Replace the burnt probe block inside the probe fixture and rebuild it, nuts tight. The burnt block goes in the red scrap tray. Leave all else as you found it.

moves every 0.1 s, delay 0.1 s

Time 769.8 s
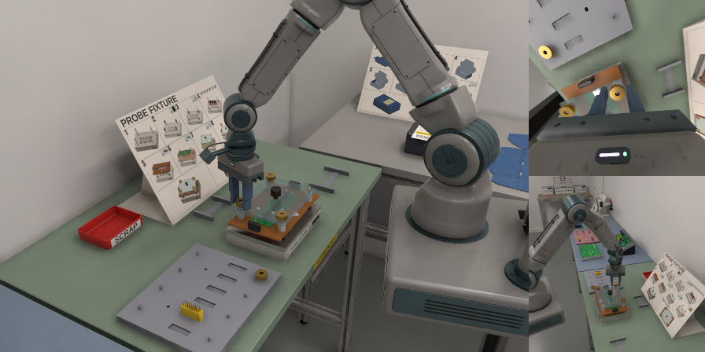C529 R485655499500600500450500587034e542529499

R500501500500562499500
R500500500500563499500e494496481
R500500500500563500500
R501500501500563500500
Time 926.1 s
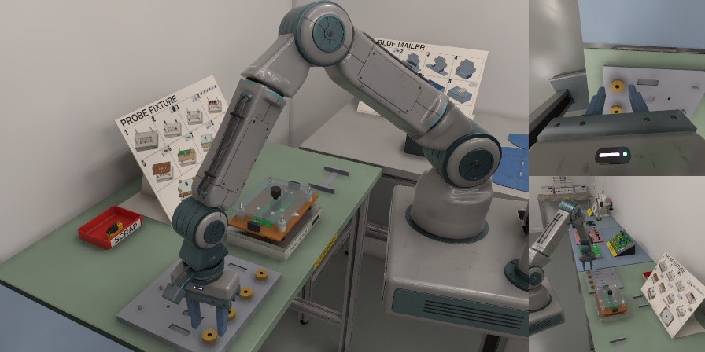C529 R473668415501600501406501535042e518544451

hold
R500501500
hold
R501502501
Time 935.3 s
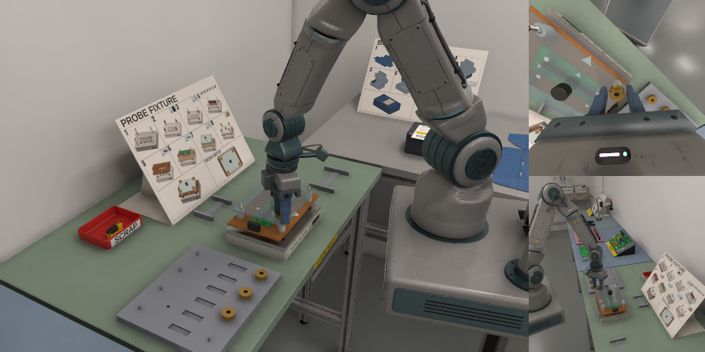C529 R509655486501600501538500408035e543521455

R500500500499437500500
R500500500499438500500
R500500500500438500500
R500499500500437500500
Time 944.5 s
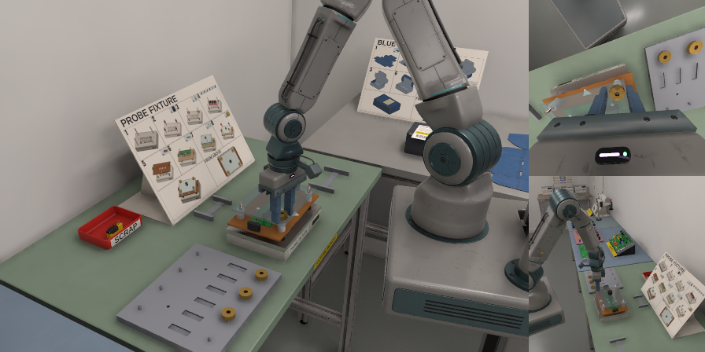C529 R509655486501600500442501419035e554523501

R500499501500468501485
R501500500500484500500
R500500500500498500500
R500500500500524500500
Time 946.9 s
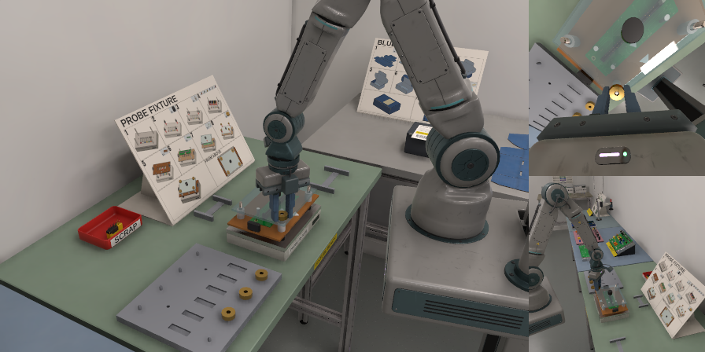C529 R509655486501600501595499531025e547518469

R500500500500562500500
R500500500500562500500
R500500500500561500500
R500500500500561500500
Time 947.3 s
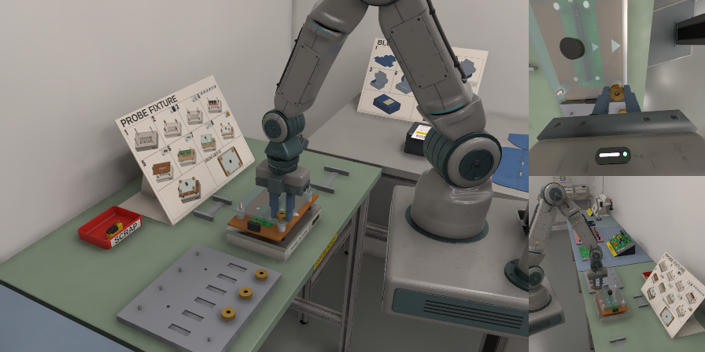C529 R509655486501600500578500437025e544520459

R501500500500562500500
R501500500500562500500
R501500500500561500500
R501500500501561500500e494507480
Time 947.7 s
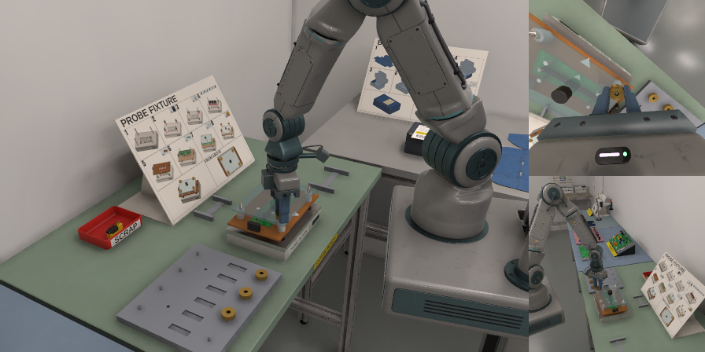C529 R509655486501600500512500401025e542522453

R501500500501559500500
R501500500501547500500
R501500500501532499500
R501500500500517499500
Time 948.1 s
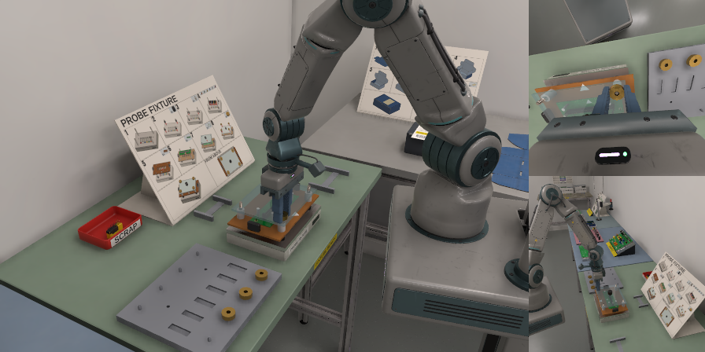C529 R509654486500600500442500419025e540524445

hold
hold
R501500500500500500517
hold
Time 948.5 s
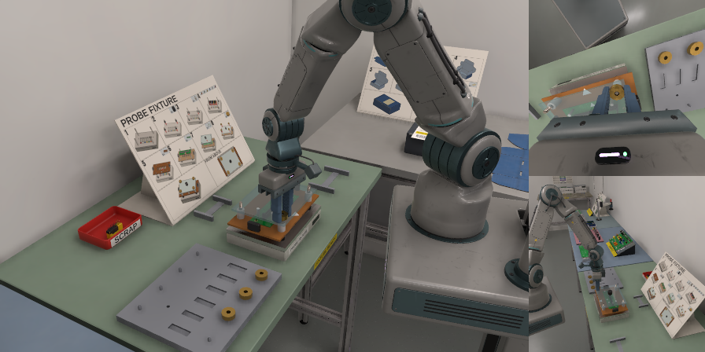C529 R509655486501600500435500424042e540525444

hold
hold
R500499500500498500500
R500491500500485500500
R499482499500470500500
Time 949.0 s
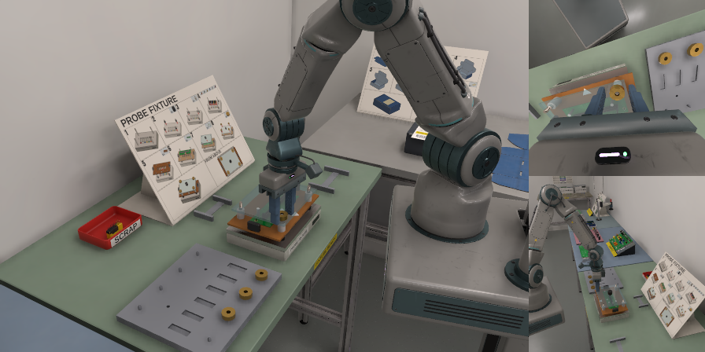C529 R509653486501600500441500420042e541524444

R496480494500455500500
R492485486500444500500
R485494471500439500500
R479501458500438500500
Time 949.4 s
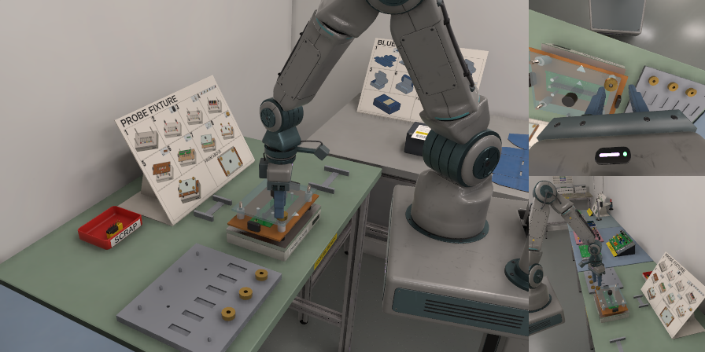C529 R506647480501600500511500401042e548519447

R476508449500438500500
R474511446500438500500
R473515445499439500500
R473516445499439500500
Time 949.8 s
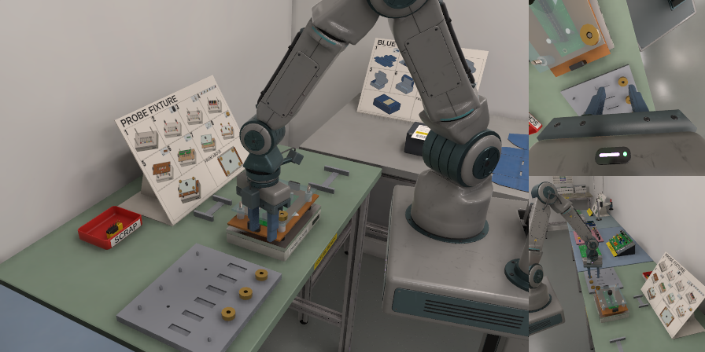C529 R496651461501600501578500437042e546521444

R473518445499439500500
R474518446499438500500
R477519452499438500500
R481520460499440500500
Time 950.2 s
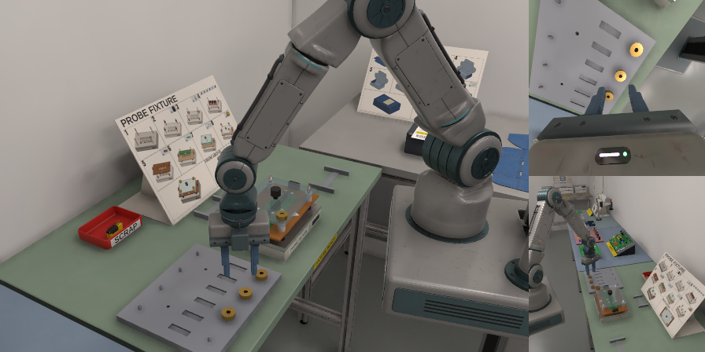C529 R484659437501600501595499531042e536529439

R487522474499449500500
R494522487499460501500
R498517497500477501500
R500509500
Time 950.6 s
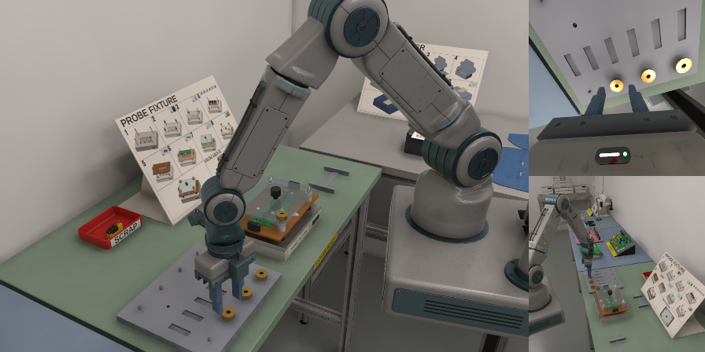C529 R481668430500600501562499578042e528536440

R500504500500499500500
hold
hold
hold
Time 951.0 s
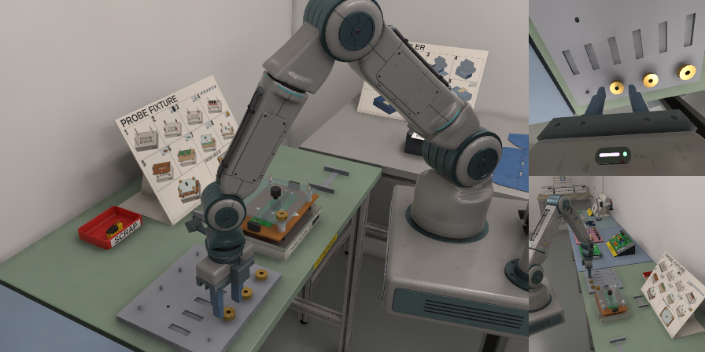C529 R481669430500600501561499579042e527537440

R500506500
R500512500499500500500
R500514500
R500511500
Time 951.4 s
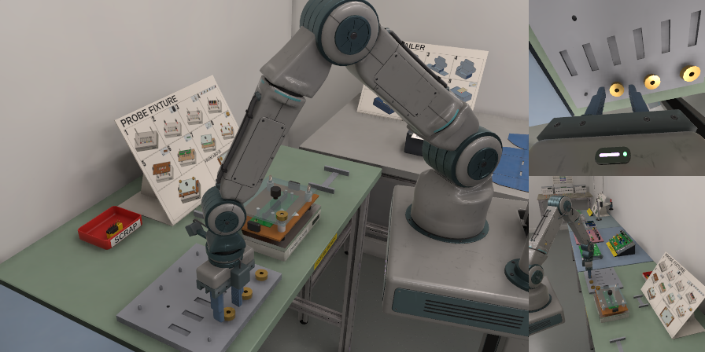C529 R481673430500600500561499579042e525539440

R500506500
hold
R500500500
R501500500500500500481
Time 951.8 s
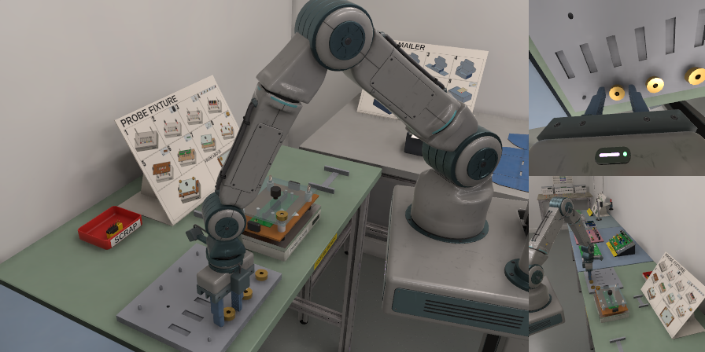C529 R481674430500600500561500579042e524540440

hold
R500500500
hold
hold
R500500500500500500494
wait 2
R500489500500490500500
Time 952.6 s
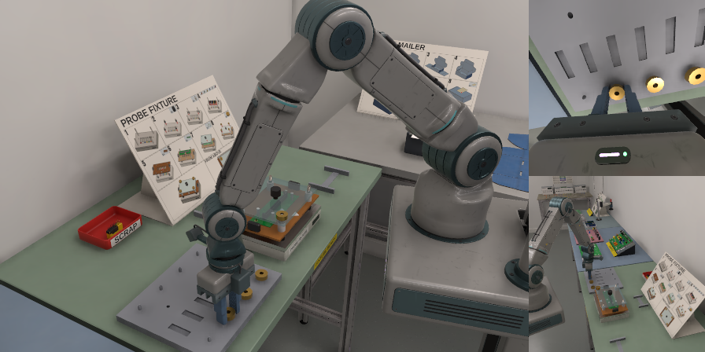C529 R481674430500600500561500579027e524540440

R500478502500478500500
R502472510500467500500
R504472521500461500500
R507474539500457500500
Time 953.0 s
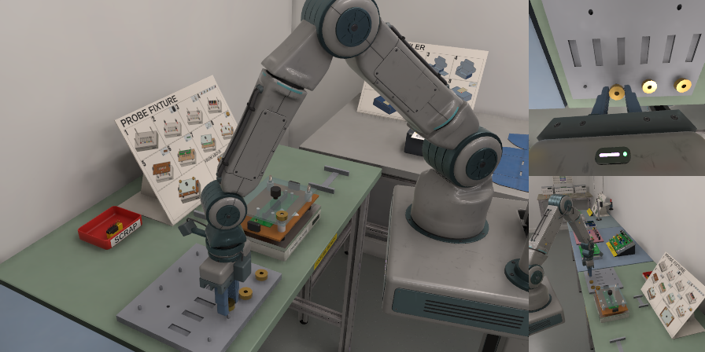C529 R481667431500600500538499593027e527535444

R510475553500456500500
R513476561500456500500
R513477562500456500500
R513478561500456500500
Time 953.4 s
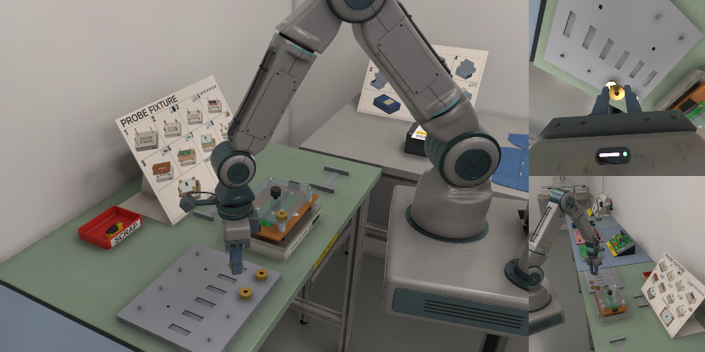C529 R486656454500600500469500595027e537525469

R513479562500456500500
R513481564500457500500
R513483564500457500500
R513487564501456500500
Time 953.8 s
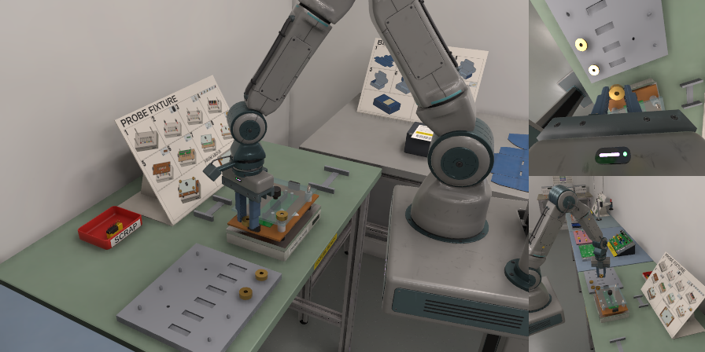C529 R491648476501600500424501565027e545521483

R513490563501456500500
R512493555500456500500
R510496547500456500500
R509498547500456501500
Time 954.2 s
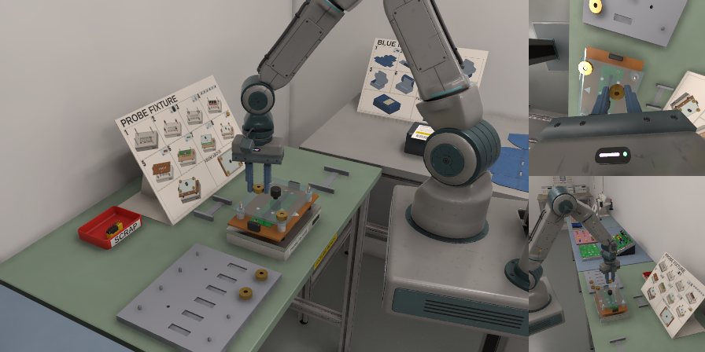C529 R497644503501600500400501501027e557521501

R511500552500456501500
R512501556500456500500
R511504553501457500500
R508511537501463500500
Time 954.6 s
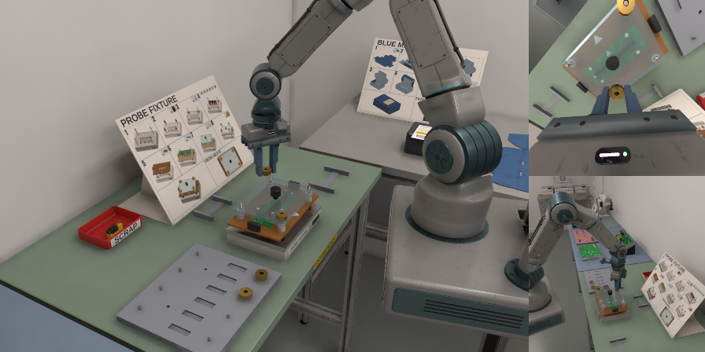C529 R501644521501600499414501448027e563524512

R505516521500471500500
R501514508500484500500
R500509502500494500500
hold
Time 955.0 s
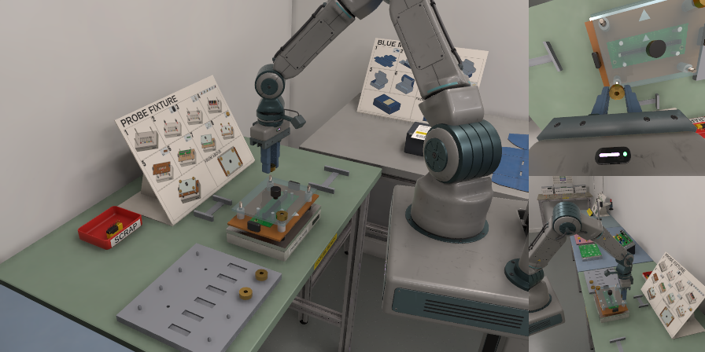C529 R503649532502600500443501418027e565531522

hold
R500500500
hold
hold
R500504500
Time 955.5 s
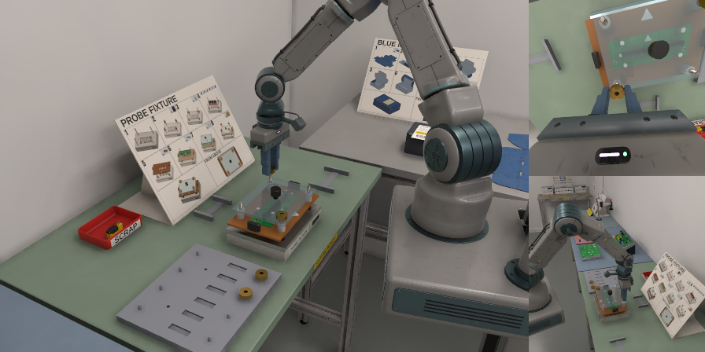C529 R503650532502600500444501417027e565531522

R500508500
R499510500
R499509500500504500500
R500506500501525500500
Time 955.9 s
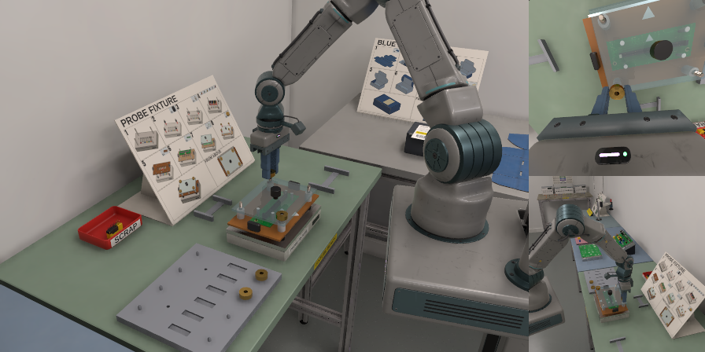C529 R503654532502600500442501419027e563533523

R500503500501548500500
R499500500501560500500
R499501500500563500500
R500501500500563500500
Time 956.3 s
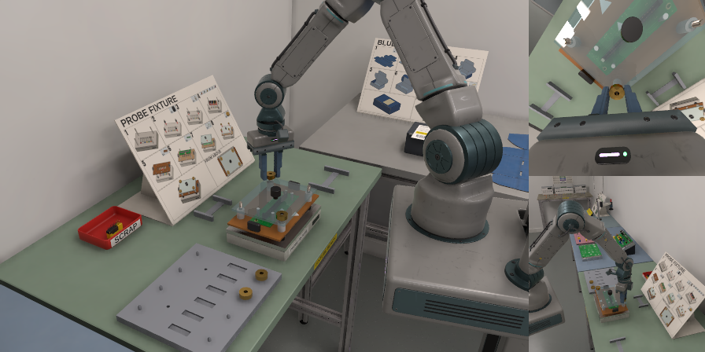C529 R504654532502600500404501471027e560530518

R500501500500563500500
R500501500500563500500
R500501500500563499500
R500501500500563499500
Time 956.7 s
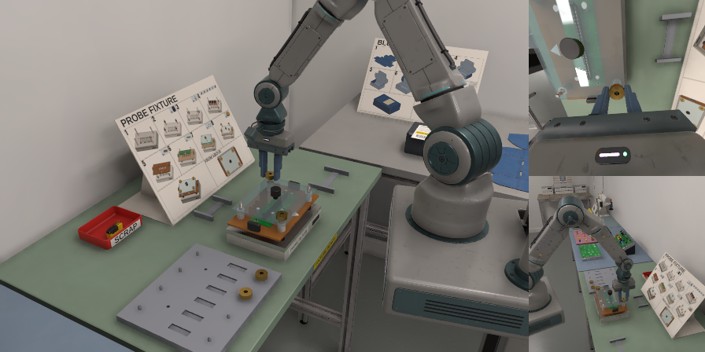C529 R503654532501600500425501566027e553527509

R500501500500562499500
R500501500500562499500
R500501500500563499500
R500501500500563499500
